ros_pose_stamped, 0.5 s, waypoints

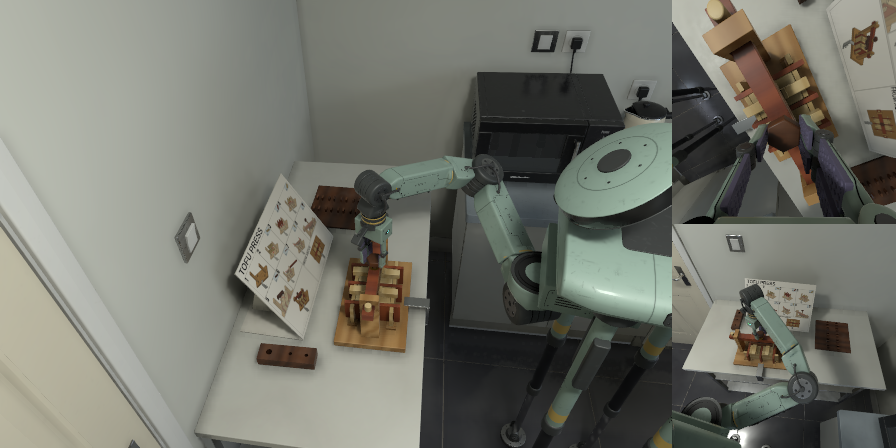R 636 -32 208, 0 0 -100, 95 -32 0, 37. Base. Camera 368 864 1227, 28 -67 -69, -94 -32 -7
pose: {position: {x: 0.6363, y: -0.0321, z: 0.2076}, orientation: {x: -0.811, y: -0.585, z: -0.001, w: 0.001}}
gripper: {position: 0.0371}
base: {forward: 0.0000, left: 0.0000, turn_left: 0.000}

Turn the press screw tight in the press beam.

pose: {position: {x: 0.6362, y: -0.0321, z: 0.2075}, orientation: {x: -0.903, y: -0.429, z: -0.001, w: 0.001}}
gripper: {position: 0.0269}
base: {forward: 0.0001, left: -0.0002, turn_left: 0.000}
